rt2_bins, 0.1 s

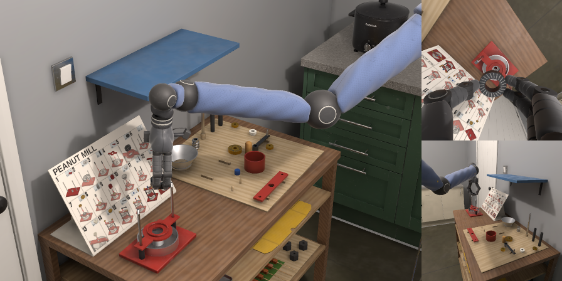R 1047 -267 1052, 8 -1 -100, 17 99 0, 49, tips 0 -36 176, 15 36 178, -15 35 178. Base. Camera 1410 1323 2129, -27 -82 -51, -95 32 -1

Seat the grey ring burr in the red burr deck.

0 133 132 126 129 128 130 197 128 128 128 128 128 128 128 128 128 128 128 128
